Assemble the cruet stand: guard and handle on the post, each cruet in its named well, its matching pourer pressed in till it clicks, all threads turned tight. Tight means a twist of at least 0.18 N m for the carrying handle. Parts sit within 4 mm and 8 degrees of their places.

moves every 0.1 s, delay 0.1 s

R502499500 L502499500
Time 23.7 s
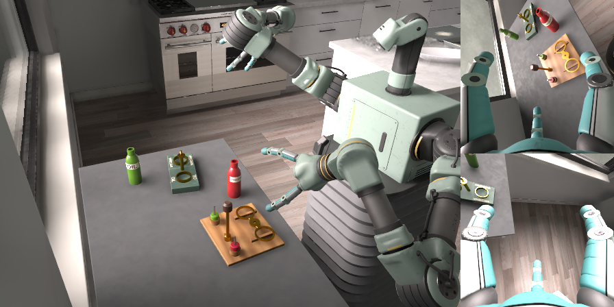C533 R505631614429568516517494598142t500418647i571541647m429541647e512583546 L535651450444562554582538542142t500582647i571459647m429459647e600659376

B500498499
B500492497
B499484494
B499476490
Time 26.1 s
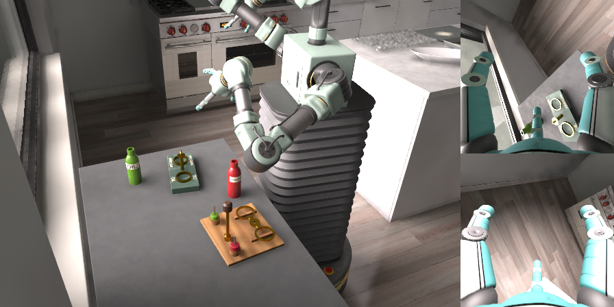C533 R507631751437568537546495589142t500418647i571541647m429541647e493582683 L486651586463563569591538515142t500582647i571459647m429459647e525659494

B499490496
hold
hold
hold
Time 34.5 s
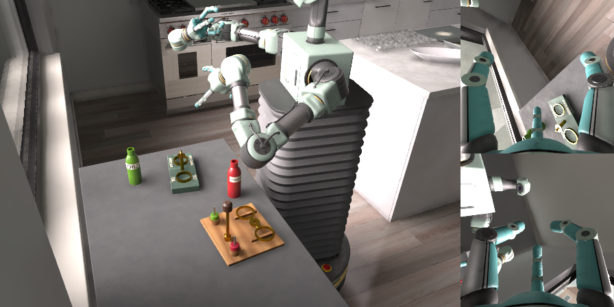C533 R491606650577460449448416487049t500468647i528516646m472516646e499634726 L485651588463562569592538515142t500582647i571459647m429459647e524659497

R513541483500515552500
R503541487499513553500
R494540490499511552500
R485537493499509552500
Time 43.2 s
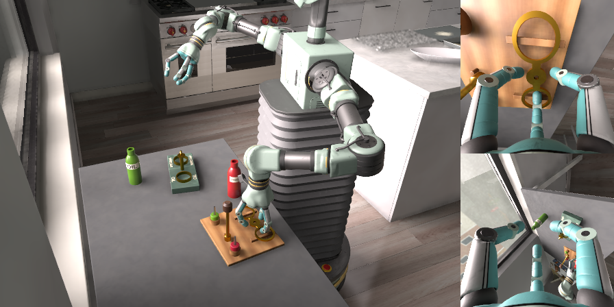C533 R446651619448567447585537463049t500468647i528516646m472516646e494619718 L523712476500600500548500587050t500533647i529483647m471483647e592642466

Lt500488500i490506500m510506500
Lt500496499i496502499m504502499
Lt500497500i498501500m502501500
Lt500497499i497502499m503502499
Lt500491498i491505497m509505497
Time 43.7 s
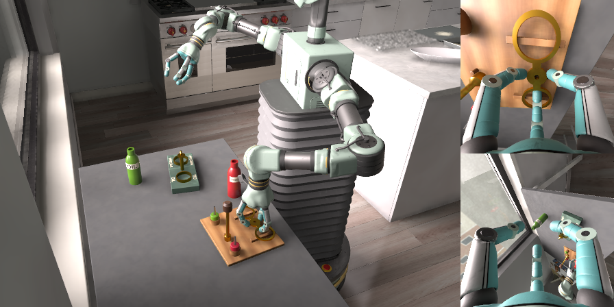C533 R446651619448567447585537463049t500468647i528516646m472516646e494619718 L523712476500600500548500587035t500524647i523487646m477487646e592642466

Lt500488496i486508495m514508495
Lt500488496i485509494m515508494
hold
Lt500489495
Lm513508494
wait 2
R501502499503495503500 L500488502
R501506495507490507500t500504500i497498500m503498500 L497478503500501500500
R501512491511483511500t500512500i490494500m510494500 L488469509500503500500
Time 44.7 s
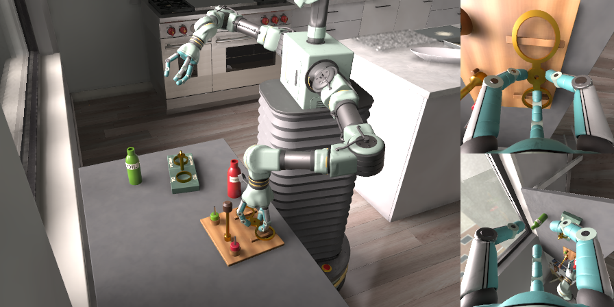C533 R446652618448567447586541468048t500468647i528516646m472516646e494619718 L523710476500600500549500587034t500524646i522487647m478487646e592642466

R501515488514478515500t500512500 L476468517500504500500
R500519486517473518500t500512500i490494500m510494500 L462471527500505500500
R500522483520469521500t500511500i490494500m510494500 L452476533500505500500
R500524482521466523500t500505500i494497500m506497500e490498485 L447480537500506500500
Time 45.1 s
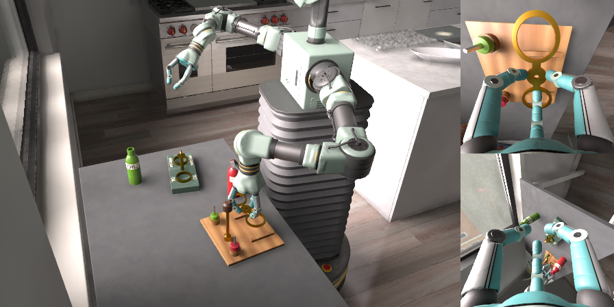C533 R446658613451567445580560501021t500483647i517510647m483510647e491620714 L512700483500600500553500585034t500524646i522487647m478487646e580646467

R501524481521465524500t500504500i495497500m505497500e490497484 L445481538500506500500
R501524481520465525500t500503498i496498498m504498498e490497484 L446481540500506500500e433501518
R502524481520465525500t500511495i488493493m512493493 L449481543500506500500e437491519
R502524481520465526500t500504499i496497498m504497498 L454481548500506501500
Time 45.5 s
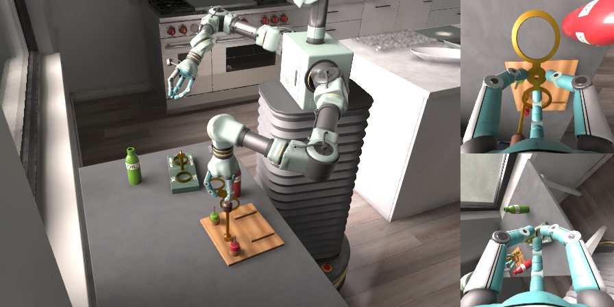C533 R446667606455567442551573545006t500489645i510506645m490506645e488618709 L493695496501600501559499581034t500524646i522487647m478487646e558648472

R502524481519465527500t500508497i490494495m510494495 L459481552500506501500
R501524481519465527500t500506497i491495495m509495495 L463481556500506501500e445485527
R501524481518465527500t500496502i504502503m496502503 L464481557500506501500e447485530
R501524481518465527500t500495502 L465481557500506501500e448487534
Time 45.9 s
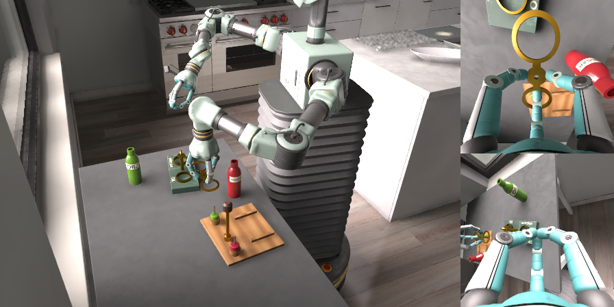C533 R447676599458567438503569573000t500492645i507504644m493504644e485618702 L479689513500600500564500576034t500524646i522487647m478487646e540643480

R501524481517465528500 L466482557500506500500
R501524481517466528500 L467483556500506500500
R501525481517466528500 L468483555500505500500e456483541
R501524480516466529500e489510474 L470486550500505501500
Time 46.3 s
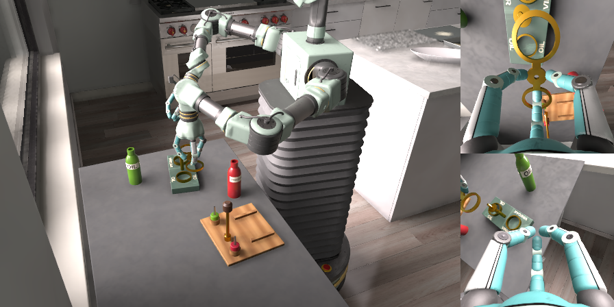C533 R446684592462566435453546575009t500488646i511506647m489506647e481617694 L467684532500600500570500572034t500524646i522487647m478487646e524639492

R501524480516465529500e490518479 L474490544500505501500
R502525480515466529500e491526483 L481501533500504501500
R502524480515466530500e492524483 L487510523500503501500
R502524480514466530500e492525480 L493515512500502500500
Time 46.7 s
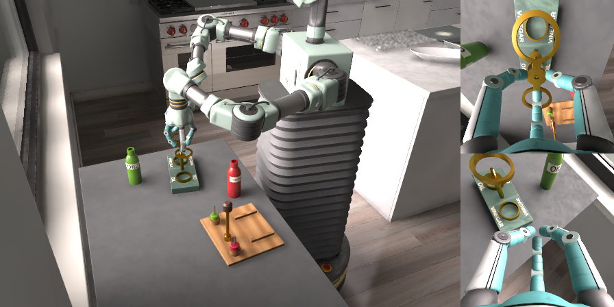C533 R447693586466566433416512553009t500488646i511506647m489506647e478623688 L459684544500600500573500568034t500524646i522487647m478487646e515637502

R501523480513467530500e493524480 L498514505
R501521482512469528500e494523481 L500508502
R501519484510473526500e495521484 L502504501
R502515487508478521500e497516487
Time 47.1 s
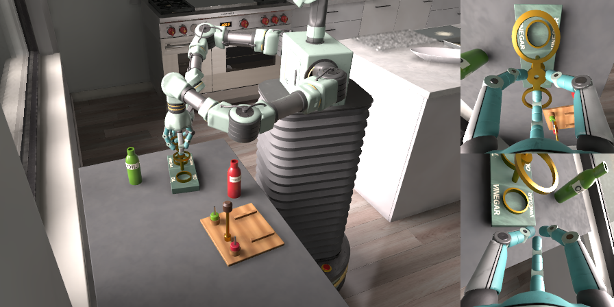C533 R447700580469565430405480523009t500488646i511506647m489506647e477629684 L458688545500600500574500568034t500524646i522487647m478487646e514639504

R502511491506483516500e497511489
R502506495504490510500e498507492 Lt500489496i486510493e499502502
R501503498e499504495 L501498500
Re499500496
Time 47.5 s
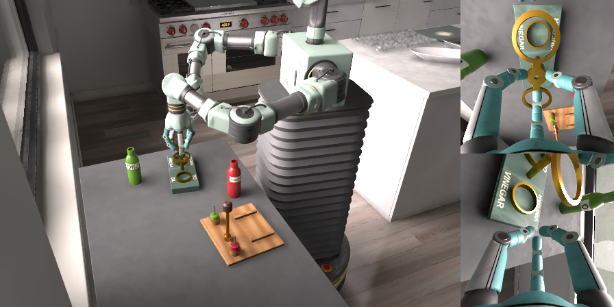C533 R447704576471564429408462503009t500488646i511506647m489506647e476634680 L458688546500600500574500568034t500524646i522487646m478487646e514640504

Le499499502
hold
hold
hold
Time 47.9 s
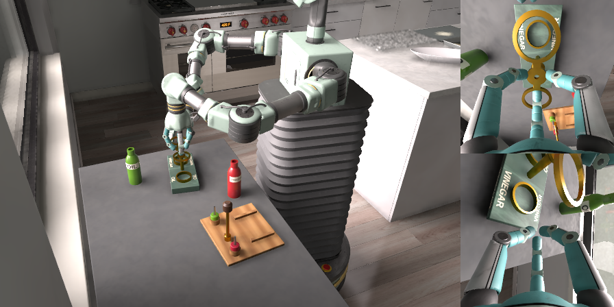C533 R447704576471564429408461503009t500488646i511506647m489506647e476634680 L458688545500600500574500568034t500524647i522487646m478487646e514640504

L502500500501501500500
L502501500501502500500
L503503500502502500500
L502504500
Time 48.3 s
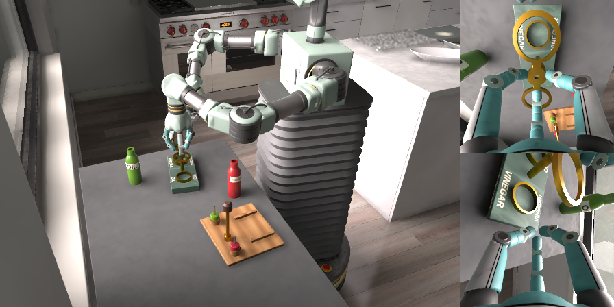C533 R447704576471564429408461503009t500488646i511506647m489506647e476634680 L458688545500600501574499567034t500524647i522487646m478487646e514640504

L502505500
L501505500
L501505501
L501505501
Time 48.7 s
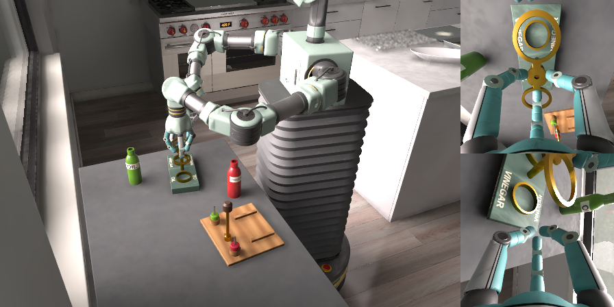C533 R447704576471564429408461503009t500488646i511506647m489506647e476634680 L458691545500600502575498566034t500524647i522488646m478487646e515642503

L501505501
L501505500
L501505500
L501505500
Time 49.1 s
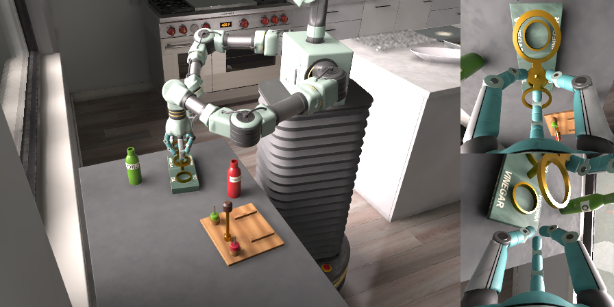C533 R447704576471564429408461503009t500488646i511506647m489506647e476634680 L458693545500600502575499566034t500524647i522488646m478487646e515643503

L501504500t500494498i493504497m506504498
L501498500t500499500i500500501m500500501
L501498500t500502500i501499500m499499500
Lt500503500i502499500m498499500
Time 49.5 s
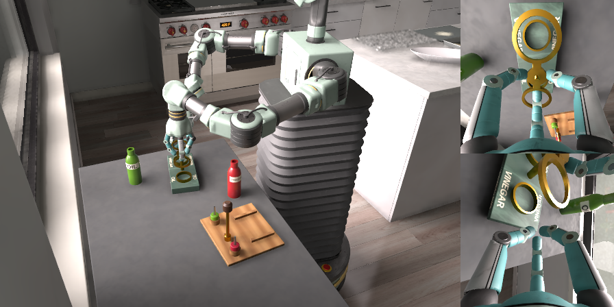C533 R447704577471564429408461503009t500488646i511506647m489506647e476634680 L458693545500600502575499566036t500525647i523487647m477487647e515643503

Lt500504499i503498499m497498499
Lt500505500i504498500m496498500
Lt500504500i503498500m497498500
Lt500502500i501499500
